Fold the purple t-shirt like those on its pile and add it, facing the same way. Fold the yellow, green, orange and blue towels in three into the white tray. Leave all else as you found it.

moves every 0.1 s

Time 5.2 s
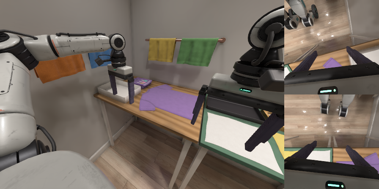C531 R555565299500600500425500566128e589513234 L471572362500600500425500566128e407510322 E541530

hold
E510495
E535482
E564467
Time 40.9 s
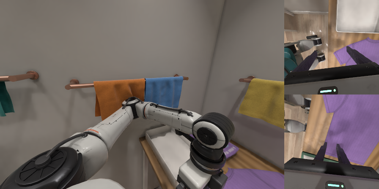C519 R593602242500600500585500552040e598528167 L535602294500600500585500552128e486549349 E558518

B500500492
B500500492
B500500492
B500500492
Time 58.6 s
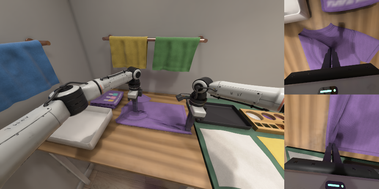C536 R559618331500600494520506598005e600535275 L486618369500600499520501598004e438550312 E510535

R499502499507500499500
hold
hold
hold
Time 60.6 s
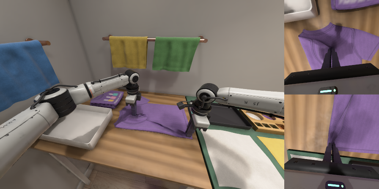C536 R558619323500600500520500598005e606533270 L484619360501600501520499598004e427552311 E510535

R497501486 L497502485
R497501485 L497502485
R497501484 L497502484
R497502484 L496502484
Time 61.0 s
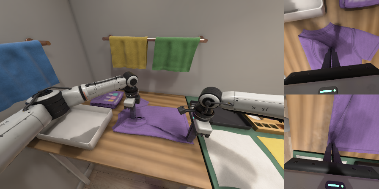C536 R556619316500600500520500598005e609532267 L483619354501600501520499598004e422553310 E510535

R497502485 L496501484
R497501485 L497502484
R498501485 L497502485
R498502485 L497502485
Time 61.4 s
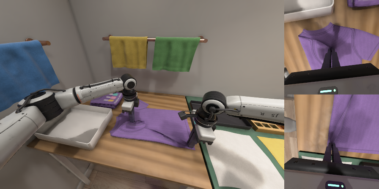C536 R555619309500600500520500598005e611532265 L482619347501600501520499598004e417554309 E510535

R498502486 L497502485
R498502487 L497502486
R498502488 L497502487
R498502488 L498502488
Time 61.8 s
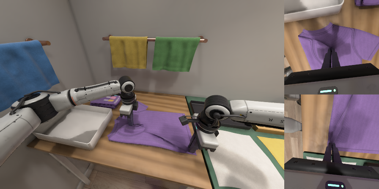C536 R554619304500600500520500598005e613532263 L481619341501600501520499598004e413555308 E510535

R498502489 L498502490
R499502493 L499502494
hold
L500502499
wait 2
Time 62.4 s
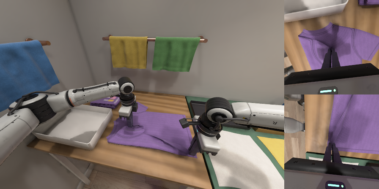C536 R553619302500600500520500598005e614532262 L480619339501600501520499598004e412555307 E510535

R501498501498500500500 L500501499
R501494503496500501500
R500492505495500501500 L500500500
R500492506494500501500 L500499500
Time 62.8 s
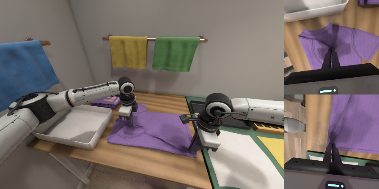C536 R553617303499600495520505598005e613532263 L480619339501600500520500598004e412555307 E510535

R500495507494500501500 L500499501
R501498507494499501500 L500498501
R501500509494500501500 L500498501
R500501510494500501500
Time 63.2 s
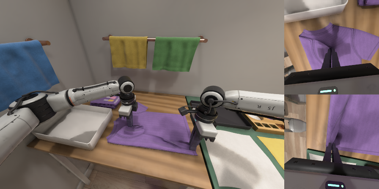C536 R554615306498599485520515597005e610532266 L480618339500600500520500598004e412554307 E510535

R500503510495500501500 L500499501
R501504508496500501500 L501499501
R501502505498500501500 L501499501
hold
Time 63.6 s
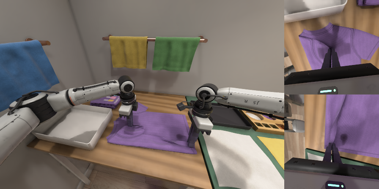C536 R554616309496598479519521596005e607534270 L480618339500600500520500598004e412554307 E510535

hold
hold
R500501500500500500513 L500500500500499500514
hold
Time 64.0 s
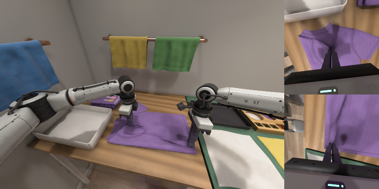C536 R554616310496598479519521596005e607534270 L480617340500600500519500598004e412554307 E510535

R500500500
hold
hold
hold
R500500500501500500500 L500500501
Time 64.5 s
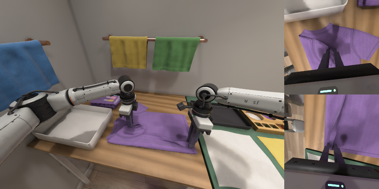C536 R554616310496598479519521596018e607534270 L480617340500600500519500598018e412554307 E510535

R501500503504500499500 L500500503
R501500506508500498506 L501499505500500500505
R501501508508500498500 L502499508
R502501510507500499508 L502499510500501500507
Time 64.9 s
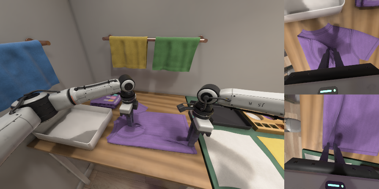C536 R554617312498599488519512597024e608533268 L481617342500600500519500598018e413554308 E510535

R503501512505500499500e501497499 L502500512
R503501514504500499503e497495502 L503500514500500500503
R503501515504500499500e497497502 L503501516
R503501515504500500500 L503500516
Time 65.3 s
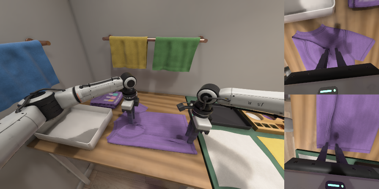C536 R556617318500600495520505598029e607532269 L482617348500600499520501598028e418553309 E510535

R502499516504500500500 L503499515
R503499515503500499500 L502499512501500500503
R502498514 L501498511
R502495513501500500503 L501495510
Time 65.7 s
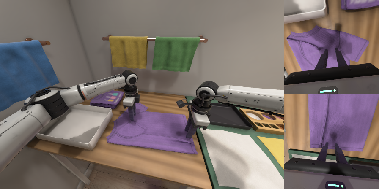C536 R557616324500600500520500598029e606532270 L483616354500600500520500598031e422553310 E510535

R502493512 L501492509
R501491511500500500500 L500491508500500500503
R500489511 L500490507
R501488511 L500488506
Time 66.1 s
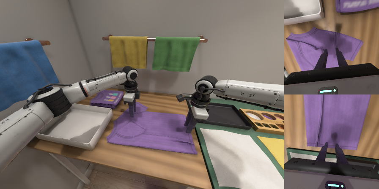C536 R558613329500600500520500598032e603531272 L483613357500600500520500598034e424550311 E510535

R501488509 L499487505
R500488508 L498488504
R500488507 L499489503
R500489506 L499489503
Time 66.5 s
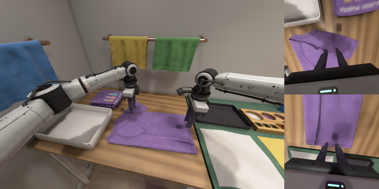C536 R558607333500600500520500598032e601529273 L483607359500600500520500598034e425548311 E510535

R499493504 L499493501
hold
hold
hold
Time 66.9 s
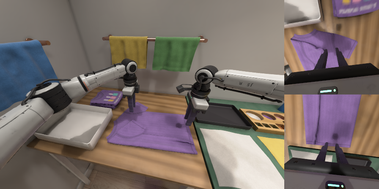C536 R558605334500600500520500598032e601529274 L482605359500600500520500598034e425547311 E510535

B504500500
B517500500
B532500500
R501502502 B541500499
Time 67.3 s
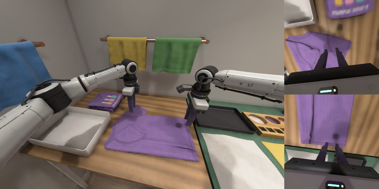C536 R558605334500600500520500598032e600529271 L482605360500600500520500598034e425547309 E510535

B540500499
B529500499
B513500500
L500498499
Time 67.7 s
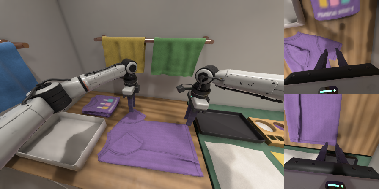C536 R558605334500600499520501598032e601529273 L482606359500600499520500598034e425547311 E510535

hold
hold
hold
hold
hold
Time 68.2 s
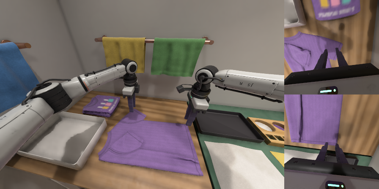C536 R558605334500600500520500598032e601529273 L482605360500600500520500598034e425547311 E510535

R500503502 L500503505
R500506504 L500506510
R501508505 L501508512
R501509505 L500509512
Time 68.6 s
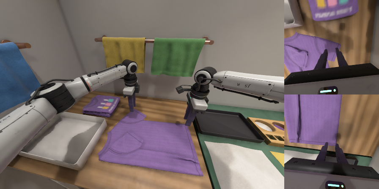C536 R558607336500600500520500598032e600530274 L482607363500600500520500598034e428547312 E510535

R500510504 L500510511
R500511504 L500511510
R500512503 L501511508
R500513502 L501512507
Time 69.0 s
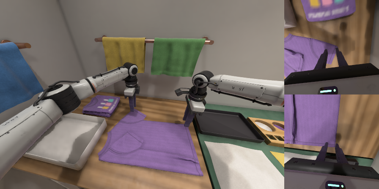C536 R558612337500600500520500598032e599532276 L483612367500600499520500598034e432549312 E510535

R501512501 L501513505
R501512501 L501513503
R500513501 L500512502
R500512500 L500511502
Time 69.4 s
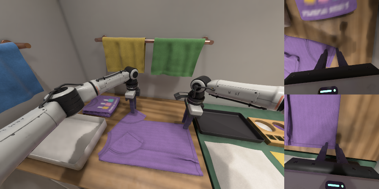C536 R558618338500600500520500598032e598535276 L483618369500600500520500598034e434552312 E510535

R500507500
L500502500
hold
hold
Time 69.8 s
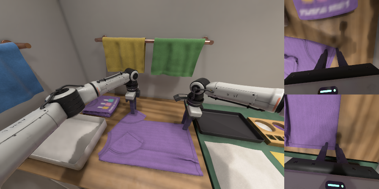C536 R558620338500600500520500598032e598536276 L483619369500600500520500598034e435552312 E510535

hold
R500501500
R500502500 L500502500
hold
R500502500
R500503500 L500503500
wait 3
R500503500
hold
L500504500
hold
hold
R500503500500500500495 L500503500500500501497
R500504499 L500503499
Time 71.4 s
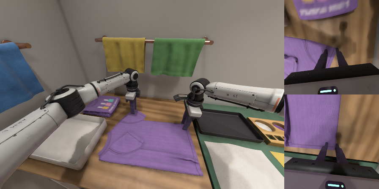C536 R558620338500600500520500598032e598536277 L483620370500600500520500598034e435552312 E510535

R500503498500500500490 L500503498500500500490
R500503498500500500490 L499504498500500500490
R500503498 L499503498
R500503498500500500497 L499503498499500500497
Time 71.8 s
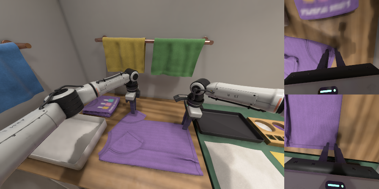C536 R558620337500600500520500598019e599536276 L483620369500600501520499598022e434553312 E510535

R500503498500500500495 L499504497499500500494
R500503498
R500503498500500500496 L499503498500500500497
R500503498 L499504497
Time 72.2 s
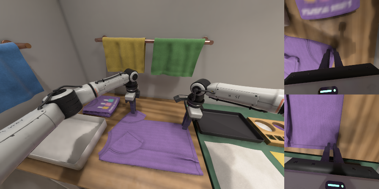C536 R558620336500600500520500598013e599536276 L483620368500600501520499598015e433553312 E510535

R500504498500500500497 L500504497499500500495
hold
R500503498499500500497 L499504498500500501497
R500504497 L499504497
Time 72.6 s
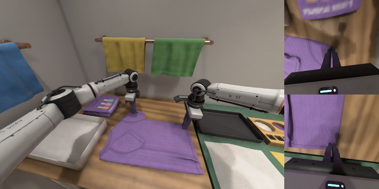C536 R558620336500600500520500598006e600536276 L483620367500600501519499598007e432553312 E510535

R500504497499500500497 L499504497499500500497
L499504497
R500504497 L499504498
L499504497
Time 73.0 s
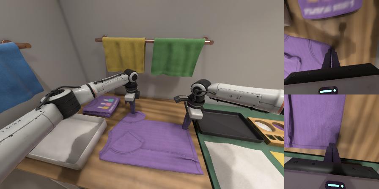C536 R558620335500600500520500598002e600536275 L482620366500600500519499598004e431553312 E510535

R500504497
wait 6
R500505499
hold
hold
hold
hold
